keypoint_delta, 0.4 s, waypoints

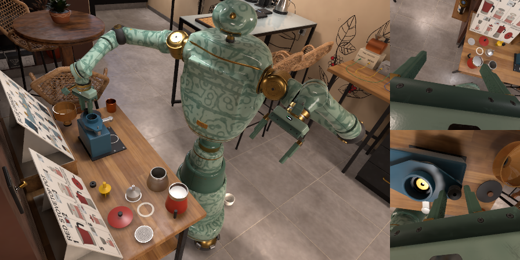R -409 822 1063, 0 100 0, -87 0 49, 36. L 301 541 610, -53 75 -40, -64 -4 77, 110. Base. Camera 1005, 9 63 77, 99 -14 0

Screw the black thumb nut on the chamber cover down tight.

R500500500474499514527499484 L500500500 B500500500
